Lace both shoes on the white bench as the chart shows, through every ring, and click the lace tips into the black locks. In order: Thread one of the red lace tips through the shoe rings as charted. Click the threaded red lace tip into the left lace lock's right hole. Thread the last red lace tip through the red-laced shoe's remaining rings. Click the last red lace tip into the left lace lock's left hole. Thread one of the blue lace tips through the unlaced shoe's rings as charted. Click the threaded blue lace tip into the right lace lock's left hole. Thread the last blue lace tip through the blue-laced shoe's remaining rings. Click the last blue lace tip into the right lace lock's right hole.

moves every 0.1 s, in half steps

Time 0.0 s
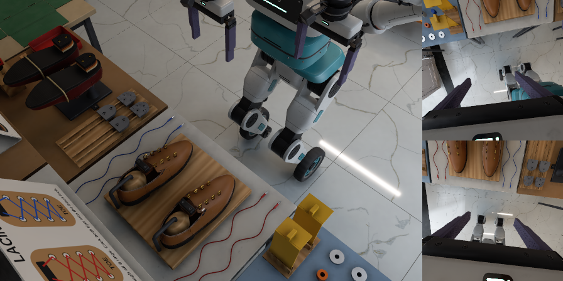C555 R489691462500600500431500572128e467657526 L559685431500600500431500572128e630641440

hold
R500494500 L500494500
R500482500e500482500 L500482500e500482500
R500466500e500464500 L500466500e500464500
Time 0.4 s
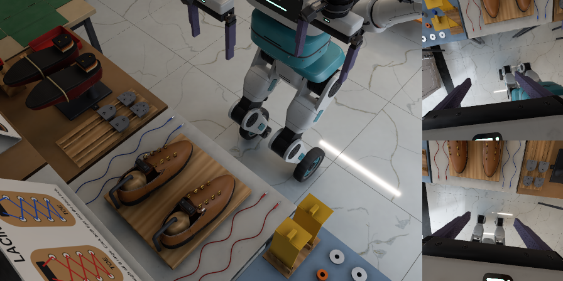C555 R489689462500600500431500572128e468655526 L559683431500600500431500572128e630639440

R500454500e502456499 L500454500e498456501
R500450500e504456499 L500450500e498456501
R500454500e503456500 L500454500e498458501
R500462500e500460500 L500462500e500460500
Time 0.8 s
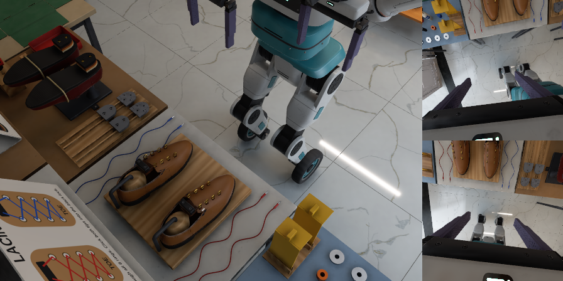C555 R489677462500600500431500572128e468645526 L559672431500600500431500572128e630630440

R500466500e497464500 L500466500e502462499
R500476500e493470501 L500476500e505468496
hold
hold
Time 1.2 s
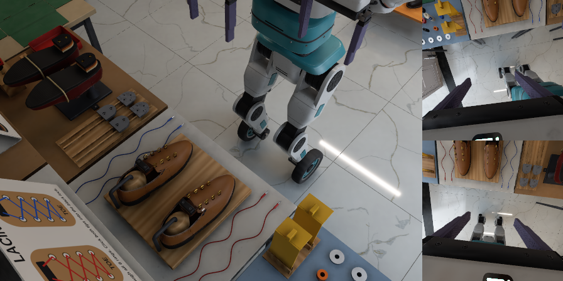C555 R489674462500600500431500572128e467639526 L559668431500600500431500572128e630623439

hold
hold
hold
R500498500 B500500501
B500500508
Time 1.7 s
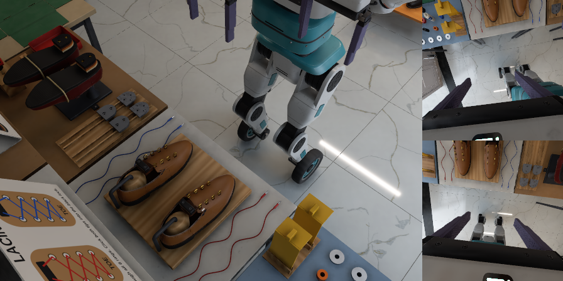C555 R489673462500600500431500572128e467639526 L560668431500600500431500572128e630623440

B500500519
B500500531
R502500499 L503500500 B500500541
R502500499 L503500500 B500500551
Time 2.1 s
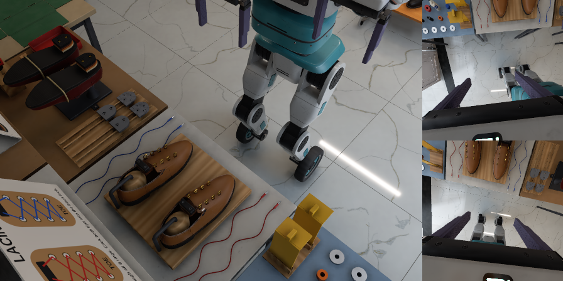C555 R498673454500600500424500564128e469639517 L571668431500600500423500564128e639623446

R502500499 B500500560
B500500566
B500500571
B500500574
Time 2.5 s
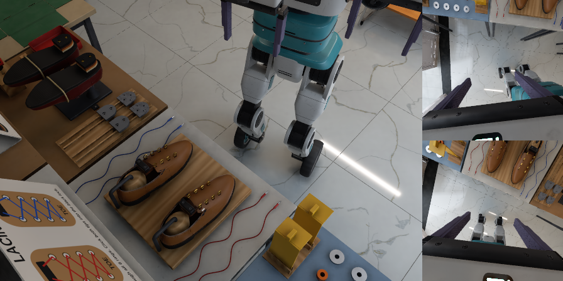C555 R515673443500600500413500550128e476639498 L591668434500600500413500549128e657624462

B500500576
L503500500 B500500575
B500500573
L500498500 B499500568
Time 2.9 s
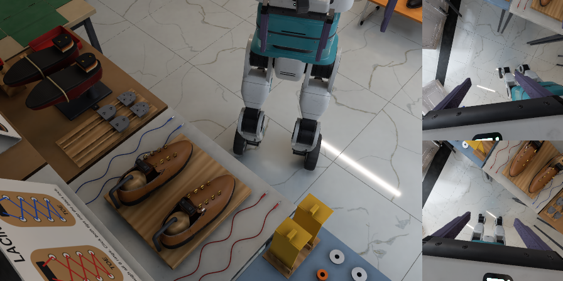C555 R539673434500600500404500528128e489639479 L616668443500600500404500528128e673624486

R500500500 B499500562
B500500555
B500500546
B500500535
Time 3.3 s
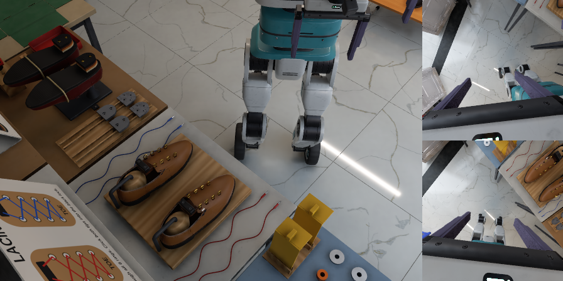C555 R560673431500600500400500510128e501639466 L633668454500600500400500510128e681624505

L497500500 B500500524
R497500500 B500500513
R497500500 L497500497 B503500500
R497500500 B512500485
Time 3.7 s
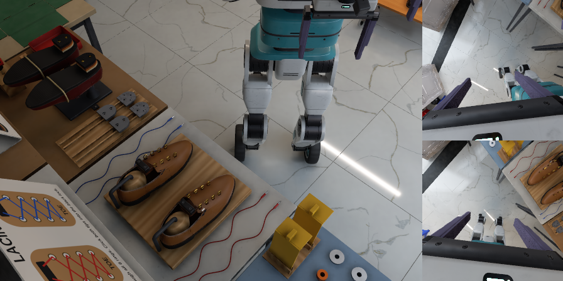C555 R563673431500600500400500507128e504639463 L635667455500600500400500507128e682623510

B525499469
L498502494 B537498455
R495504494 B546498443
L497502497 B552498436
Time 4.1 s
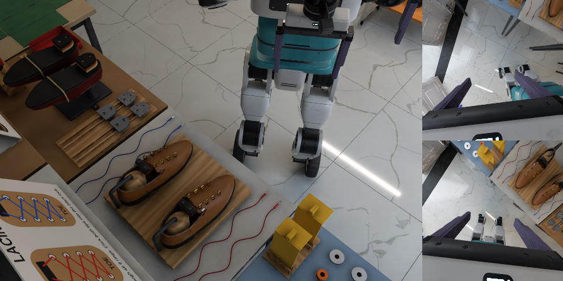C555 R546673418500600500402500520128e492639457 L622668432500600500402500520128e675623480

B555497433
L499500498 B554496433
B550497438
R500498503 B543498447
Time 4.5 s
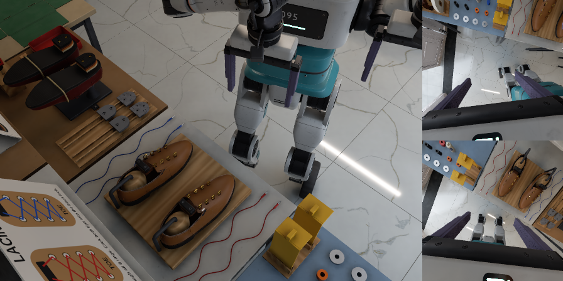C555 R517674400500600500408500539128e472639450 L594668399500600500408500539128e656623435

B533498458
B521499472
R503498503 B509500488
R505498503 L505498506
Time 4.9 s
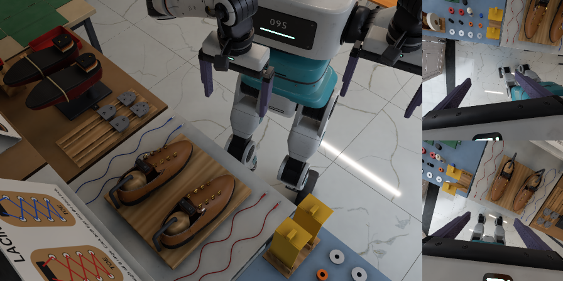C555 R503674395501600500412500547128e463639449 L580668387501600500412500547128e645623417

hold
hold
hold
hold
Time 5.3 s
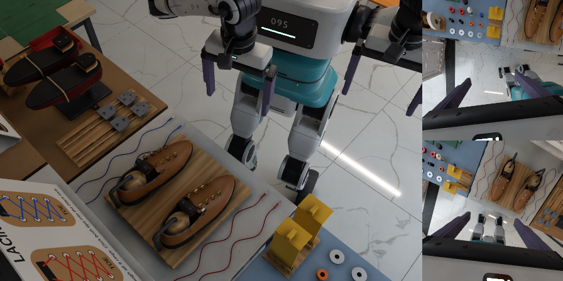C555 R504674395500600500412500547128e464639449 L580668388500600500412500547128e645623418

hold
hold
hold
R483522504495484504460e473496515
R467546508489468509460e447494533
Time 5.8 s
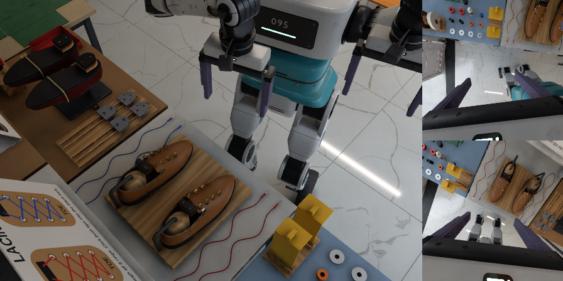C555 R502677396498600497408499540128e461639450 L581668388500600500412500547128e645623418

R455560512487460509460e433494545
R450568512485452510500e428504549
R445576513484446512500e424524547
R444580514483444514460
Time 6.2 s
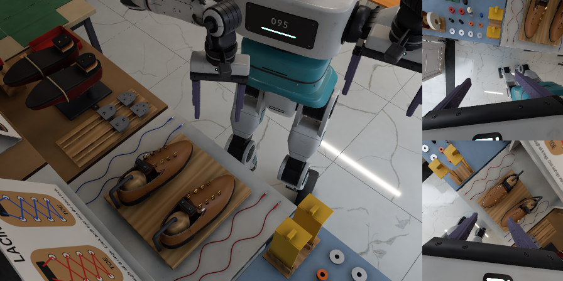C555 R490693398492598483400493503078e445641461 L581668388500600500412500547128e645623418

R444580514482440516460
R444580514479438516460
R446578515481442514467e429572564
R448576513483444514500e438568569
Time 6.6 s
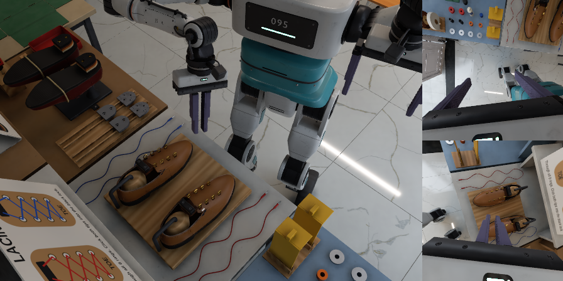C555 R478711402493593464411479461015e429655474 L580667388500600500412500547128e645623417

R452572512483448514500
R458564513486454512500
R465554512489462509500
R472542508491470508500
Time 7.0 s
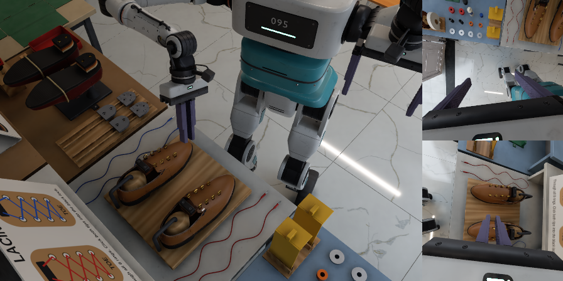C555 R469724404499589454430466437015e420666489 L580668388500600500412500547128e645623417

R484524506494484505500
hold
R499500498500500500500
hold
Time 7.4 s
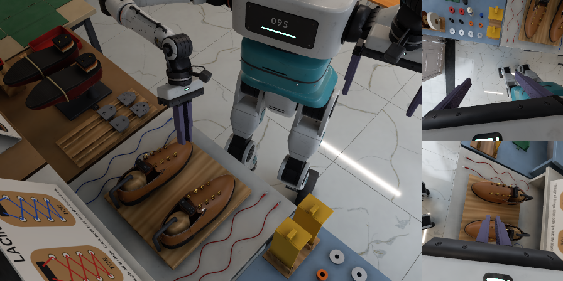C555 R468726404500588452434464434015e418669494 L581668388500600500412500547128e645623417

R500500500
hold
hold
L498500501501496504500
L497502503502490506500
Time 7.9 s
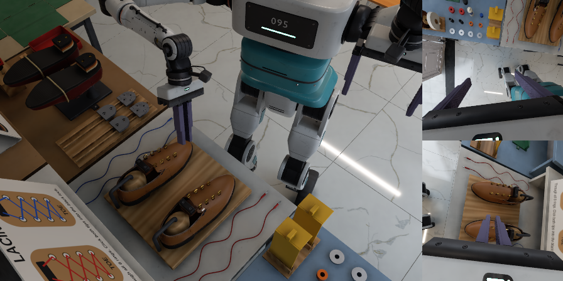C555 R468726405500588452434464434015e418669494 L580668388499600500411499546128e646624418

L495502504504486510500e511504509
L491502505505482515500
L490502506507476518500e520510514
L488502508510472521500e521510519
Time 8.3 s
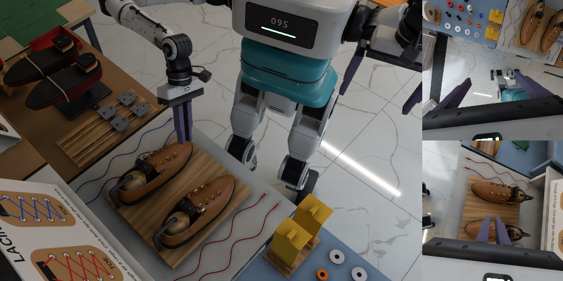C555 R468726405500588452434464434015e418669494 L579668389488599503406488533128e649625420

L484498509512468524500e525516520
L478496508515464527500e529520518
L474492507519460531500e531524518
L471488506523456536500e534528521
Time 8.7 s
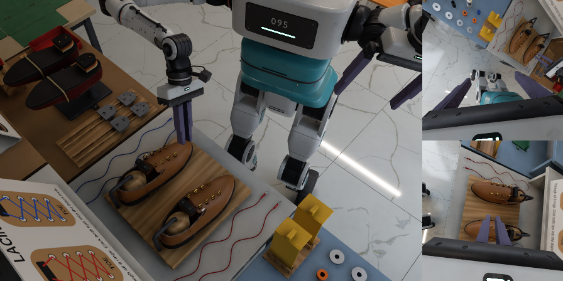C555 R468726405500588452434464434015e418669494 L574667391466594509406466503128e655629424

L467482508529454536500e535534520
L464476507534454539500e533538517
L463468503541454541500e534542515
L463460500548454543500e532546512
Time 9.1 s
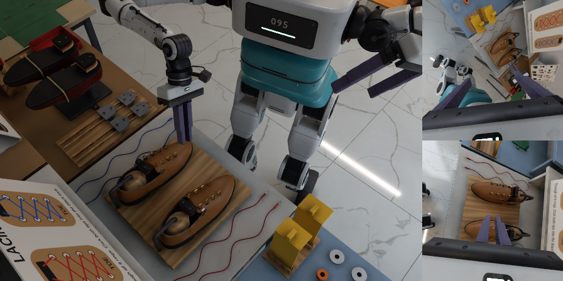C555 R468726405500588452434464434015e418669494 L566662392436576513427445460128e663638428

L462450499555454545500e529550509
L462442496561456545500e526554506
L465436490569462546500
L470432484576466548500
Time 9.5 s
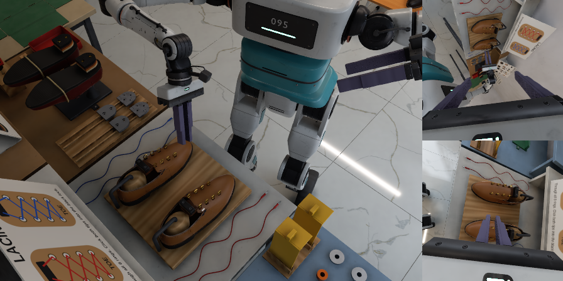C555 R468726405500588452434464434015e418669494 L559651391413546515461453421128e669649429

L475430480582472546500e515560490
L478428477588478543500e507562478
L478432471594486541500e503556476
L478438466598494540500e498548473
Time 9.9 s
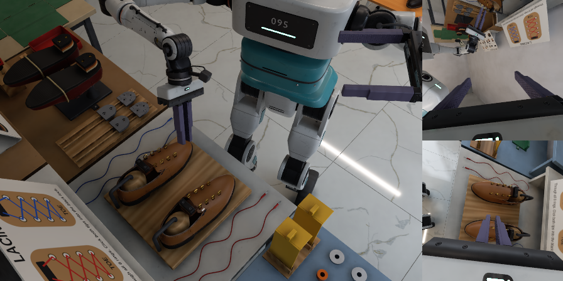C555 R468726405500588452434464434015e418669494 L553634386401499512488515402128e671662425

L476448463601500537500e492546467
L473458463601506531500e490540464
L467470462603512527500e484530461
L459484462603516522500
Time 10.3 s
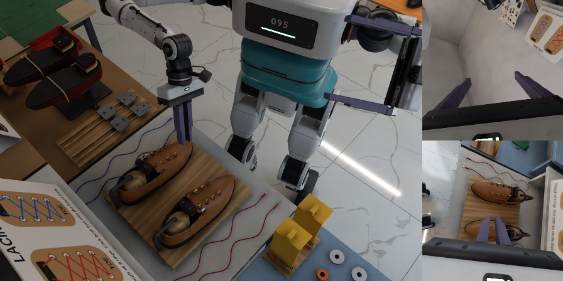C555 R468726405500588452434464434015e418669494 L546624377405469502473577441128e668671417

L450500464602518514500
L443514470601520510500
L435526477600520506500
L429540485597520498500
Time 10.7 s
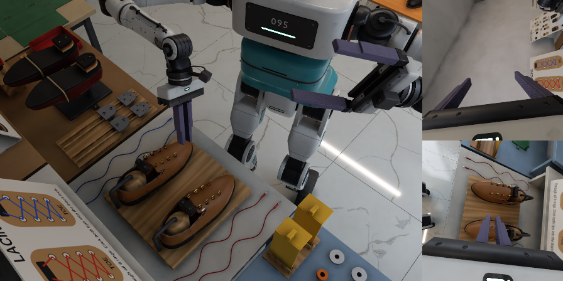C555 R468726405500588452434464434015e418669493 L535626371407464491463593508128e661676407

L428552493593516494500
L431566499589512489500
L436578505585510485500e476452478
L441590509585506482500e473458478
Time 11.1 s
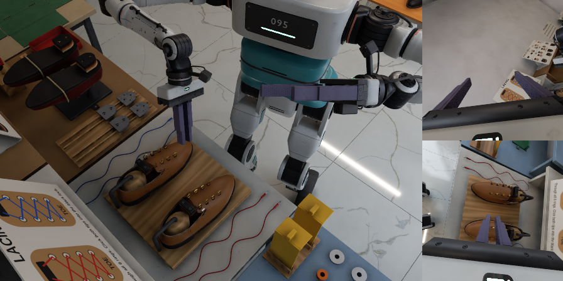C555 R468726405500588452434464434015e418669493 L520638370404479481472565571128e655670400

L439616516592502475500e469454477
L456604517576496474500e474458483
L476596512564490473500e477458488
L486596512557488474500e479458491
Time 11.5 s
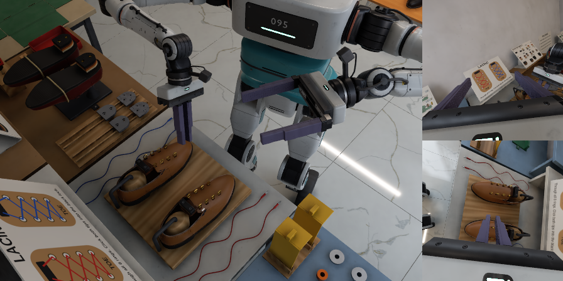C555 R468726405500588452434464434015e418669493 L510662373404511475477515596128e649660396

L498592510551484477500e480458496
L508584506546480476500e483460499
L517576504540480476500e484464500
L523570502534480478500e487466503
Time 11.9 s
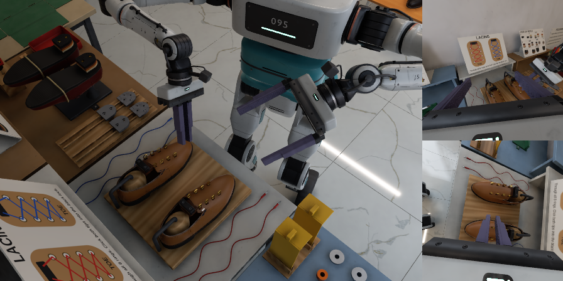C555 R468726405500588452434464434015e418669493 L511681374412537471464486592128e646652396

L524562500528478481500e487466503
L526552499524480485500e488472505
L526542499519482486500e491476505
L524534497516484488500e494480505
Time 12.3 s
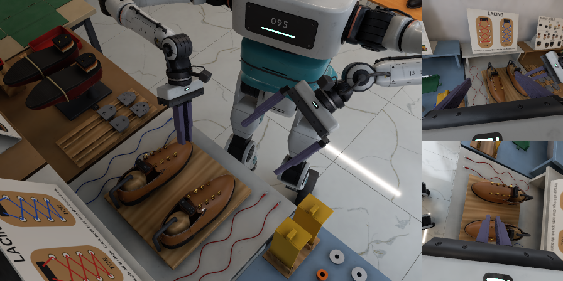C555 R468726405500588452434464434015e418669494 L517692374422554467447475581128e644646397

L520526499512488492500e497486505
L513518499508492493500e497488503
L507510499
L502504499502498499500
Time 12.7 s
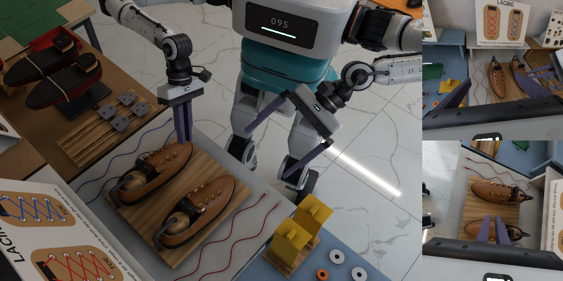C555 R468726405500588452434464434015e418669494 L520697374427559465441472576128e643644398

L500500500
hold
hold
R502500499 L498528504508500482460e470486487
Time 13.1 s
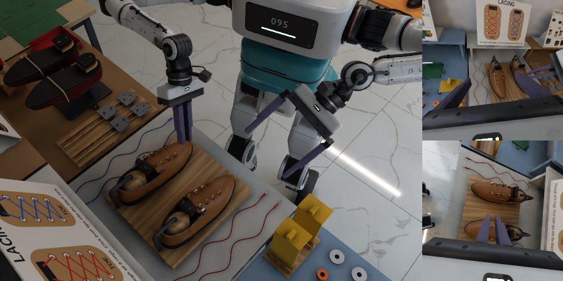C555 R468726405500588452434464434015e418669494 L520697374428560465441472575128e643644398

R503502497 L499558511517500462460e437466476
R503504497 L497574515524500448460
R503502497 L500578518528500441500
R505502496500498500500 L503582521531500438460
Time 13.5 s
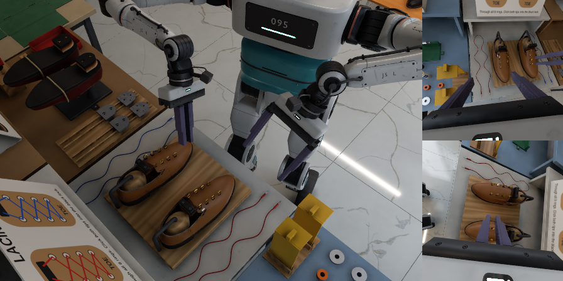C555 R469726404500588452434464434015e419669492 L520712377455586477432483571100e623635392

R505502496 L504586523530500440460
R506502498 L503588521526500448460
R504502499 L502590517521500458463e388530481
L502594509513500473500e416536485
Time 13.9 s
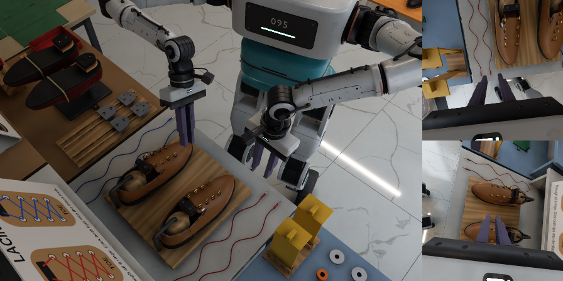C555 R470727403500588452434464434015e419669491 L521731381494600497428498570024e595638386

L504596502507500486500
R502500499 L509598495e480558477
L511596488e496564477
L509580489e498554483
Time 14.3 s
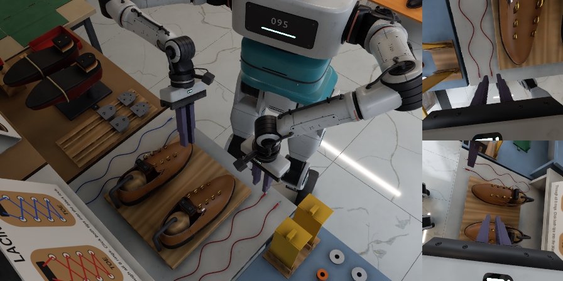C555 R470727403500588452434464434015e419669491 L522751381501600501428500570024e588651381

L505560493e499544487
L503534497e501532492
L502516499e506520495
Le503512497
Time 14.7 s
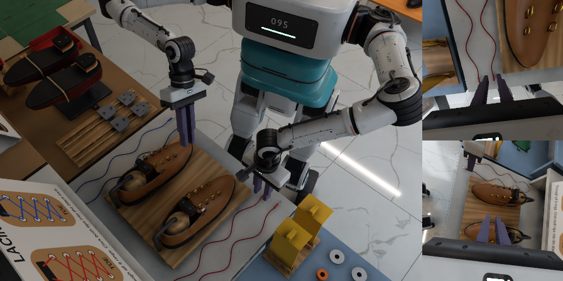C555 R470727403501588452434464434015e419669491 L523762380500600500428500570024e589658379

hold
L500500500
hold
L500502500
L500514500499498498500
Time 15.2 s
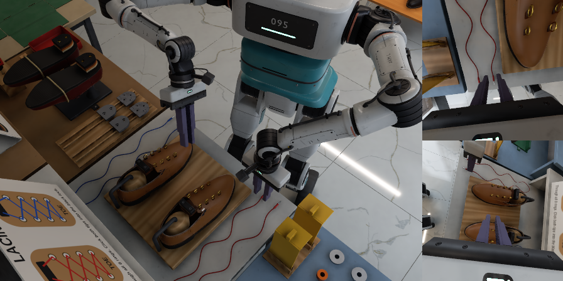C555 R470727403501588452434464434015e419669491 L523762380500600500428500569024e589659379

L500526500
L498530501500498500500
L498528501
L500522500
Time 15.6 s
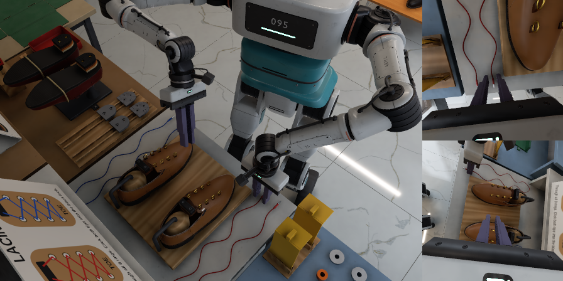C555 R470727403501588452434464434015e419669491 L523769380500600500427500568024e587662379

L499514498
L500508500
hold
hold
L500506500500498500476
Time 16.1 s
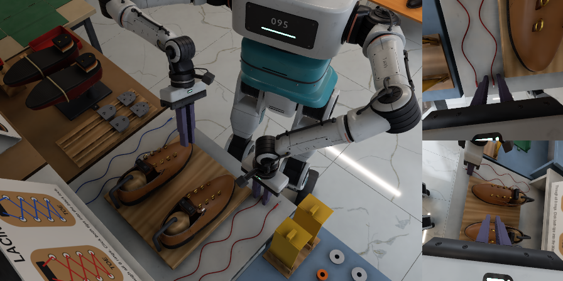C555 R470727403501588452434464434015e419669491 L523770380500600500427500568024e587663379

R500500500
hold
hold
hold
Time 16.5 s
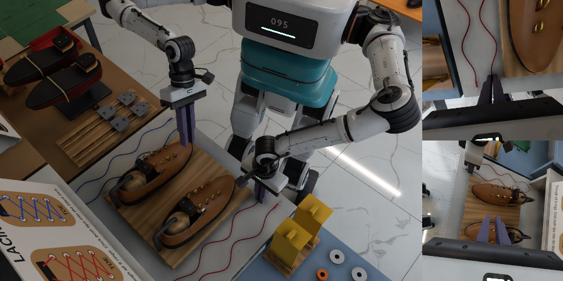C555 R470727403501588452434464434015e419669491 L523770380500600500426500568004e587663379

hold
hold
hold
L494456508
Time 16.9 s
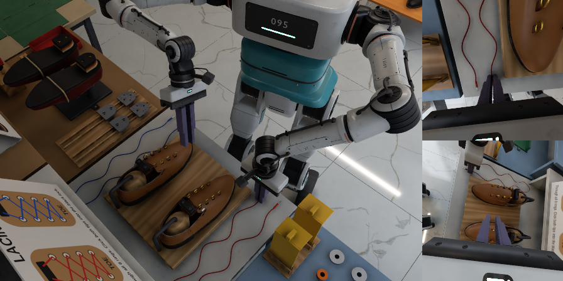C555 R470727403501588452434464434015e419669491 L523770380500600500426500568004e587663379

L486416515
R502500499 L487430509501496502500e504460507
R506504495501500502500 L491472502505488503500
R511508488503502503500 L490492495510476505500
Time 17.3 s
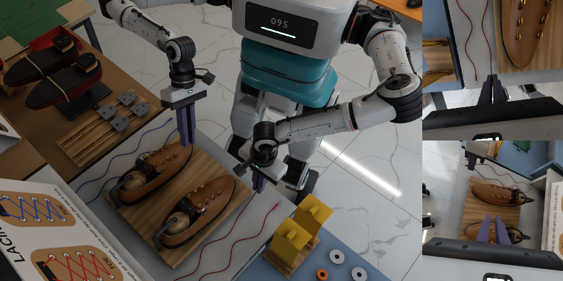C555 R470727403500588452435464434015e419669490 L520757382499600501424498565004e588656380

R512510484504504505500 L486494493514466509500
R517514480505504506500 L482494492516458515500
R522516476507504508500 L478494487519450516500
R522518473508504506500e528492441 L476494484523442517500
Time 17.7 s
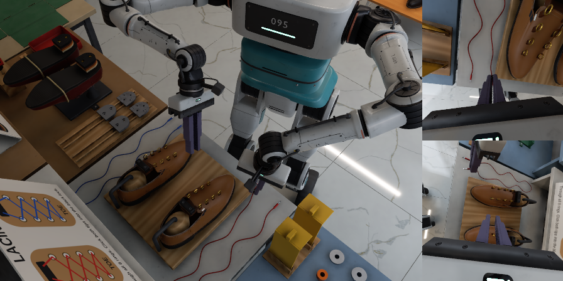C555 R473730399496589455434464434015e423669480 L517756380490599510410487541004e593660379

R523520472508504506500e533494440 L471494482523436520500
R525520471507504508500e537498439 L471496482523434520500
R526520469508504509500e540502439 L472494480524434522500
R526520469507504508500e542502442 L470494478524436519500
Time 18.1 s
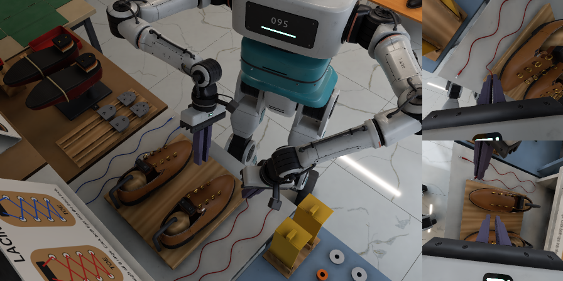C555 R480735392488592462434464434015e431668466 L510754376466592517407468484004e601664378

R526522469507504508500e542504448 L470496478523440517500
R522520470505502506500e540504455 L472496477519448516500
R522520473505502506500e538502462 L476496478515456514500
R520518475e533506468 L477496480512468511500e503502500
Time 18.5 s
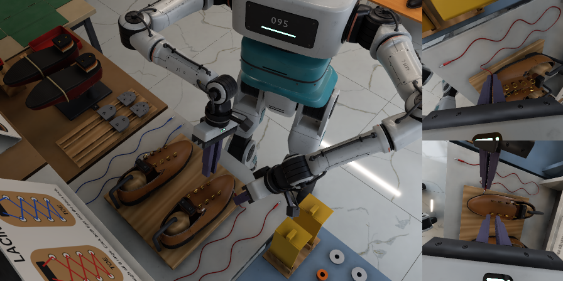C555 R485739385483593467434465434015e440668456 L504754371449585513426464443004e605666378

R519518479503502503500 L479498481509478508500e492500499
R513516481 L478498484504488505500e489500499
R510518484 L481502493e483504499
R507516486 L476500500498498501500e480504499
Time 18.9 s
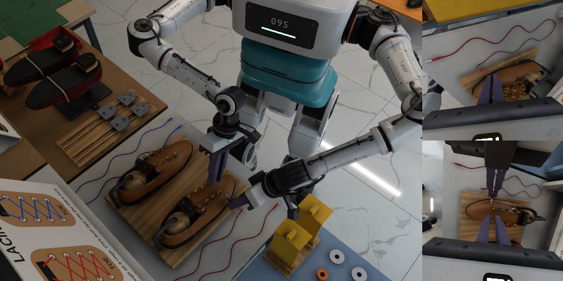C555 R488743381481593469434465434015e445671451 L500753368445583511434464434004e603666377

R504514489 L477500504
R502506493 L486498502
hold
hold
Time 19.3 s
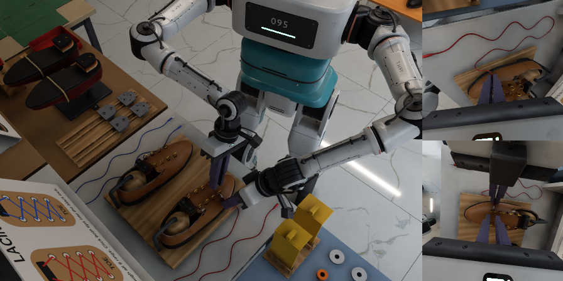C555 R489745379481593469434464434015e446672450 L496753368444582510434464434004e600667377

R500500500 L500500500
R499502498
R500506497 L497498505502500499500
R499510496 L495494510
R499512496 L491492511
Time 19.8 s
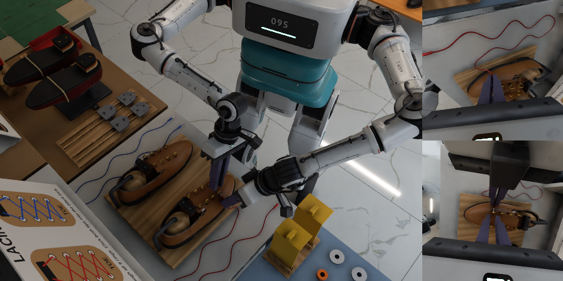C555 R489746379481593469434464434015e446672450 L495753369445583511434464434004e599666377

R499512496 L491494514
R499508496 L492494512
R500506497 L494494511
hold
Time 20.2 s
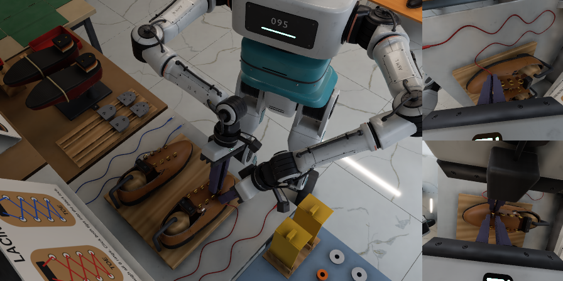C555 R488748378481593469434465434015e447674450 L493751372445583511434464434004e598664378

hold
hold
R500500500498500501485
hold
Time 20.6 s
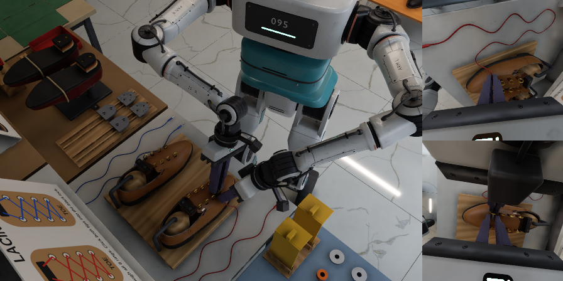C555 R488748378481593468434464434015e447674450 L493751372445583511434464434004e598664378

hold
R500500500
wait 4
L500500500500500500514
L500500500500500500508
